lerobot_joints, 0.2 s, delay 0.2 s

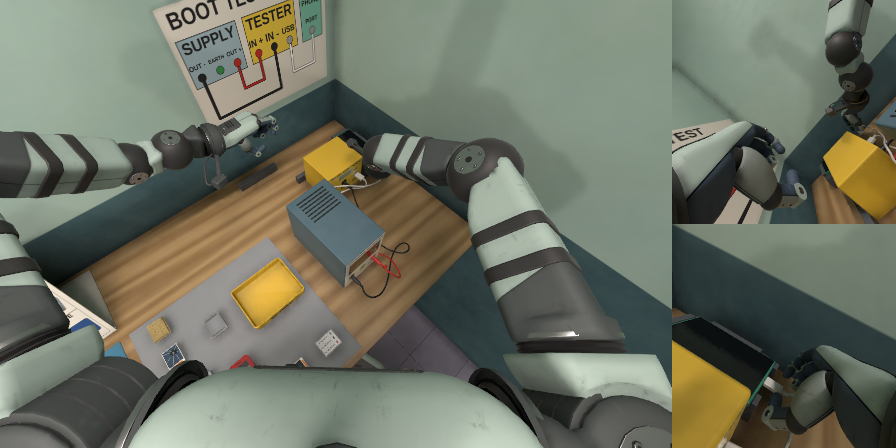R joints 94 -1 42 58 47 19 34, 685 -108 851, 35 24 -90, 65 -76 5, 14, tips 14 21 90, 14 58 91, 5 36 62, -8 34 57. L joints 122 43 17 98 -37 -5 -73, 593 163 1023, 40 -46 -79, -53 59 -61, 15, tips 14 -20 91, 14 -59 92, 5 -36 62, -9 -34 56. Torso joints 754. Base. Head 1 60. Camera 123 4 1470, 50 1 -87, 2 -100 0
{"right_j1.pos": 93.9, "right_j2.pos": -0.5, "right_j3.pos": 41.7, "right_j4.pos": 57.7, "right_j5.pos": 46.6, "right_j6.pos": 19.3, "right_j7.pos": 34.3, "right_grip.pos": 17, "right_thumb_x.pos": 14.2, "right_thumb_y.pos": 20.9, "right_thumb_z.pos": 90.3, "right_index_x.pos": 14.1, "right_index_y.pos": 58.2, "right_index_z.pos": 91.3, "right_middle_x.pos": 5.3, "right_middle_y.pos": 36.5, "right_middle_z.pos": 62.5, "right_ring_x.pos": -8.2, "right_ring_y.pos": 33.8, "right_ring_z.pos": 56.5, "left_j1.pos": 122.0, "left_j2.pos": 42.6, "left_j3.pos": 17.5, "left_j4.pos": 97.8, "left_j5.pos": -36.8, "left_j6.pos": -4.6, "left_j7.pos": -73.5, "left_grip.pos": 19, "left_thumb_x.pos": 13.8, "left_thumb_y.pos": -19.7, "left_thumb_z.pos": 90.6, "left_index_x.pos": 14.2, "left_index_y.pos": -59.1, "left_index_z.pos": 91.8, "left_middle_x.pos": 4.8, "left_middle_y.pos": -36.1, "left_middle_z.pos": 61.7, "left_ring_x.pos": -8.7, "left_ring_y.pos": -33.5, "left_ring_z.pos": 55.6, "t1.pos": 753.8, "forward.pos": 0.0, "left.pos": 0.0, "turn_left.pos": 0.0, "pan.pos": 1.4, "tilt.pos": 60.0}

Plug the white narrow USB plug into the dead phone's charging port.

{"right_j1.pos": 99.2, "right_j2.pos": 4.2, "right_j3.pos": 42.6, "right_j4.pos": 69.1, "right_j5.pos": 48.7, "right_j6.pos": 22.5, "right_j7.pos": 37.4, "right_grip.pos": 17, "right_thumb_x.pos": 14.2, "right_thumb_y.pos": 20.8, "right_thumb_z.pos": 90.3, "right_index_x.pos": 13.7, "right_index_y.pos": 58.1, "right_index_z.pos": 91.2, "right_middle_x.pos": 5.3, "right_middle_y.pos": 36.5, "right_middle_z.pos": 62.0, "right_ring_x.pos": -8.3, "right_ring_y.pos": 33.8, "right_ring_z.pos": 56.4, "left_j1.pos": 121.9, "left_j2.pos": 42.6, "left_j3.pos": 17.5, "left_j4.pos": 97.7, "left_j5.pos": -36.8, "left_j6.pos": -4.7, "left_j7.pos": -73.4, "left_grip.pos": 18, "left_thumb_x.pos": 13.9, "left_thumb_y.pos": -19.4, "left_thumb_z.pos": 90.8, "left_index_x.pos": 14.6, "left_index_y.pos": -58.4, "left_index_z.pos": 92.0, "left_middle_x.pos": 4.8, "left_middle_y.pos": -36.1, "left_middle_z.pos": 61.9, "left_ring_x.pos": -8.7, "left_ring_y.pos": -33.5, "left_ring_z.pos": 55.7, "t1.pos": 753.8, "forward.pos": 0.0, "left.pos": 0.0, "turn_left.pos": 0.0, "pan.pos": 1.3, "tilt.pos": 59.9}
